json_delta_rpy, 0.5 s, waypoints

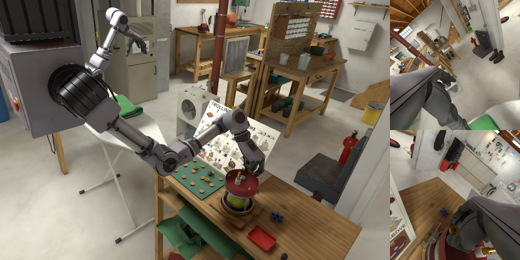R 558 -467 161, 0 0 -100, 8 -100 0, 23, tips 15 28 124, 22 66 125, 5 65 125, -11 40 60, -27 38 54. L 593 425 416, 0 0 -100, -100 0 0, 96, tips 15 12 123, 26 -105 124, 5 -106 125, -16 -106 122, -40 -102 103. Base. Camera -188 -869 805, 61 61 -51, 73 -68 7

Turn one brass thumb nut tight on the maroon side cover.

{"right": {"position": {"x": -1.5, "y": 1.4, "z": 0.0}, "rotation": {"roll": 0.1, "pitch": -0.3, "yaw": 56.1}, "grip": 0.25, "thumb": {"thumb_x": -0.2, "thumb_y": -0.4, "thumb_z": 0.0}, "index": {"index_x": 0.0, "index_y": 1.0, "index_z": 0.0}, "middle": {"middle_x": 0.0, "middle_y": 0.3, "middle_z": 0.0}, "ring": {"ring_x": 0.1, "ring_y": -0.2, "ring_z": 5.1}, "little": {"little_x": 0.1, "little_y": -0.2, "little_z": 4.5}}, "left": {"position": {"x": -0.2, "y": -0.2, "z": 0.3}, "thumb": {"thumb_x": 0.0, "thumb_y": -0.1, "thumb_z": 0.0}}, "base": {"forward": -0.1, "left": -0.1, "turn_left": 0.0}}
